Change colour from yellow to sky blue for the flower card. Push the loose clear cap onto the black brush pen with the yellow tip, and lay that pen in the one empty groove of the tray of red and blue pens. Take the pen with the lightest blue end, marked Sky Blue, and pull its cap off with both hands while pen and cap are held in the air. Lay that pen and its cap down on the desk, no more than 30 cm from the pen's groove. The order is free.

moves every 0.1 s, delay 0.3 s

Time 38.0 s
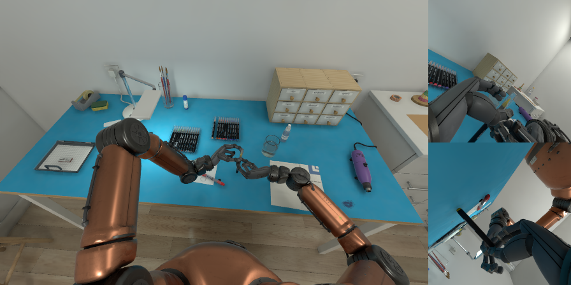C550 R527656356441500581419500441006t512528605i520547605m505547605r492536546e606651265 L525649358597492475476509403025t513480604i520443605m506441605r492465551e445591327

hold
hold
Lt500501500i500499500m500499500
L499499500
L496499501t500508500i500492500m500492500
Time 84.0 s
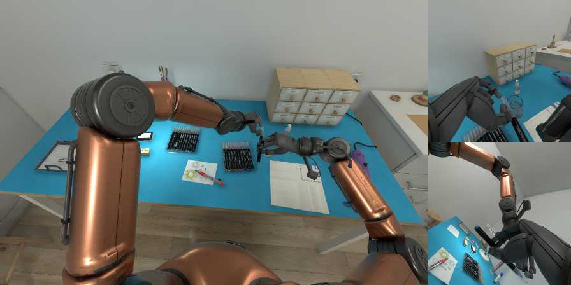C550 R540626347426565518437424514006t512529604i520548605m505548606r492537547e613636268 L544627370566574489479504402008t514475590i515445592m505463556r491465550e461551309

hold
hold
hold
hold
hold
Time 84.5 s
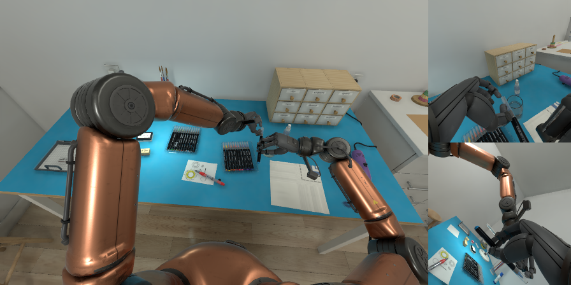C550 R540626347426565518437424514006t512529604i520548605m505548606r492537547e613636268 L544627370566574489479504402008t514475590i515445592m505463556r491465550e461551309

hold
hold
hold
hold
hold
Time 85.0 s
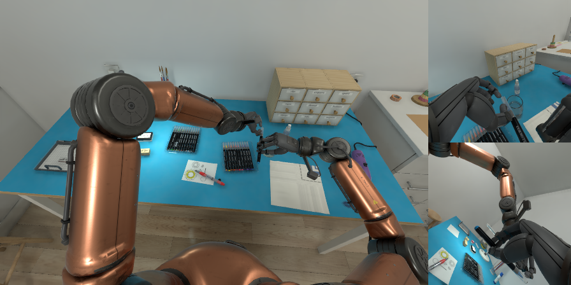C550 R540626347426565518437424514006t512529604i520548605m505548606r492537547e613636268 L544627370566574489479504402008t514475590i515445592m505463556r491465550e461551309

hold
hold
hold
hold
hold
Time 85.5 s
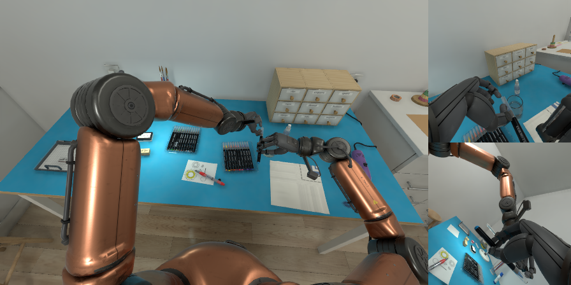C550 R540626347426565518437424514006t512529604i520548605m505548606r492537547e613636268 L544627370566574489479504402008t514475590i515445592m505463556r491465550e461551309

hold
hold
hold
hold
hold
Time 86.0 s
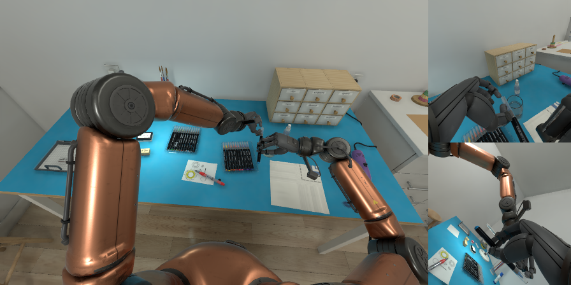C550 R540626347426565518437424514006t512529604i520548605m505548606r492537547e613636268 L544627370566574489479504402008t514475590i515445592m505463556r491465550e461551309

hold
hold
hold
hold
hold
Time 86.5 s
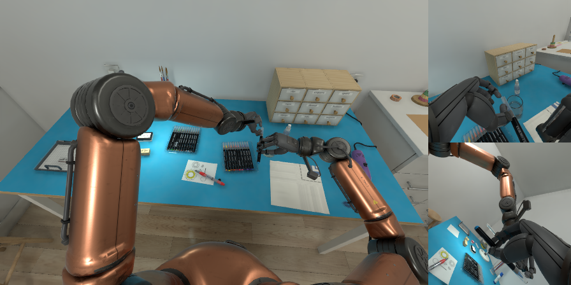C550 R540626347426565518437424514006t512529604i520548605m505548606r492537547e613636268 L544627370566574489479504402008t514475590i515445592m505463556r491465550e461551309

hold
Lt500502500i500502498m500500501r500501500
Lt499506501i499497499m500500503r500501503
Lt499509501i499493500m500500505r500502505
Rt500509497i499495498m500495497 Lt499509501i499492500m500500505r500501505
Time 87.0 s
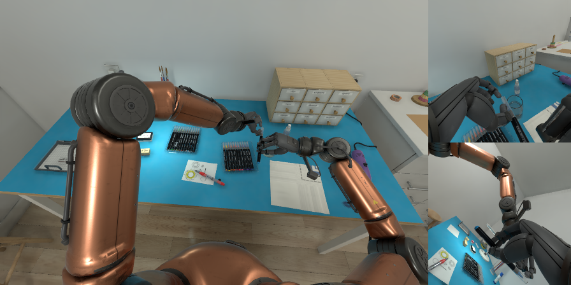C550 R540626347426565518437424514006t512529604i520548605m505548606r492537547e613636268 L544627370566574489479504402008t514475590i515445592m505463556r491465550e461551309

Lm500500504
hold
hold
hold
hold
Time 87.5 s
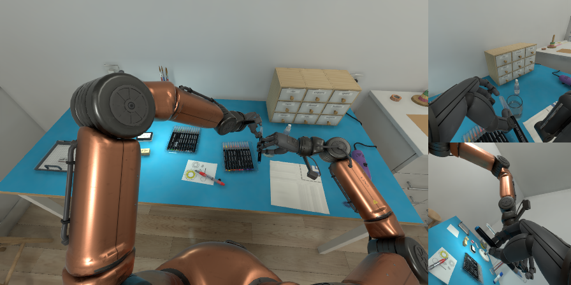C550 R540626347426565519437424514006t512529604i520547605m505547605r492537547e613636268 L544627370566574489479504402021t513484591i514437592m505464561r491466555e461551309

hold
hold
L500499500
L497497501
L494494501
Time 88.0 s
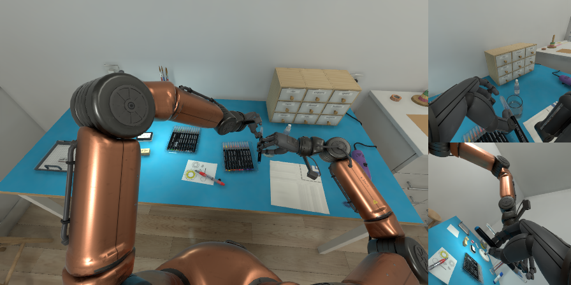C550 R540626347426565518437424514006t512528604i520547605m506547605r492537547e613636268 L544627370566574489479504402023t513485591i513436592m505464562r491466555e461551309

L489492501501500501500
Rt502510497m499496498 L483491502503499502500
L475496503506498504500
L468503504509498507500
L466507505511497509500
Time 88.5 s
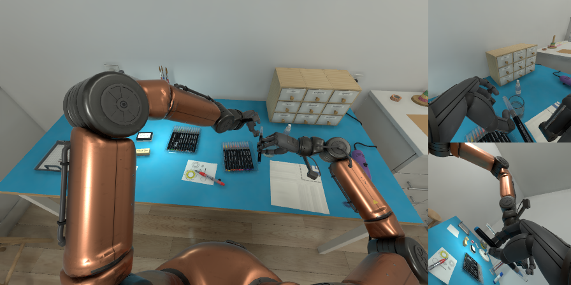C550 R540626347426565518437424514006t512528604i520547605m506547605r492537547e613636268 L542626370566575489479504402023t513485591i513436592m505464562r491466555e458550308

L466510505512496510500
L472509504510497508500
L480507503507498506500
L489504502
L497501500501499501500
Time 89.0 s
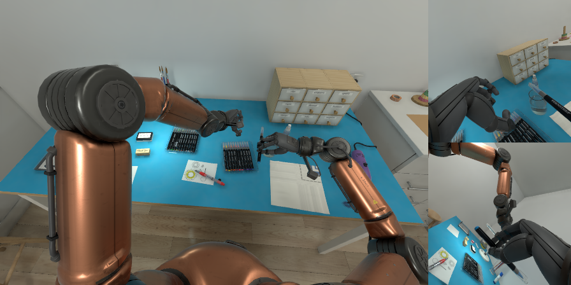C550 R540626347426565518437424514006t513528604i520547605m505547605r492537547e613636268 L525627374555583506482519403023t513485591i513436592m505464562r491466555e462543300

hold
hold
hold
hold
hold
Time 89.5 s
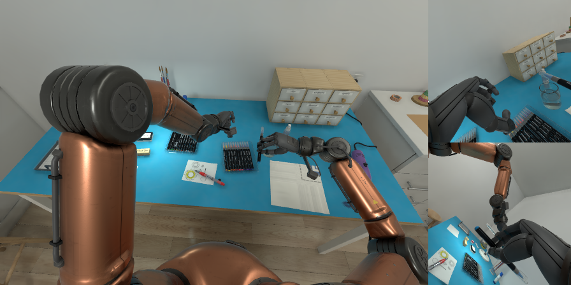C550 R540626347426565518437424514006t513528604i520547605m505547605r492537547e613636268 L519629375550586513483524404023t513485591i513436592m505464562r491466555e464542299

hold
hold
L500500500t501499500
Lt513492503i500490504m500500508r500500503
L500500499t533477500i501471505m498486532r500499519
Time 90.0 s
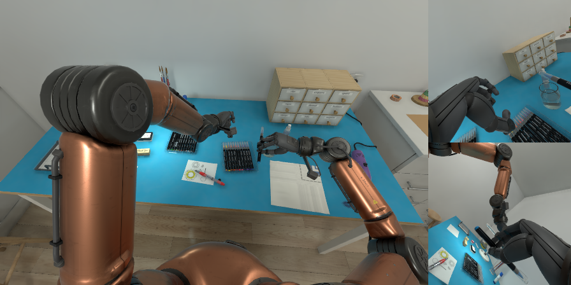C550 R540626347426565518437424514006t513528604i520547605m505547605r492537547e613636268 L519629375550586513483524404023t513485591i513436592m505464562r491466555e464542299

Lt542460490i503453496m498446542r497472543
Rt501510497m500497499 Lt532448477i508456487m498417521r494427534
Lt507447469m500420493r494413506
Lt492463477i506489491
L500500500t491481486i503498499m501490493r500480489
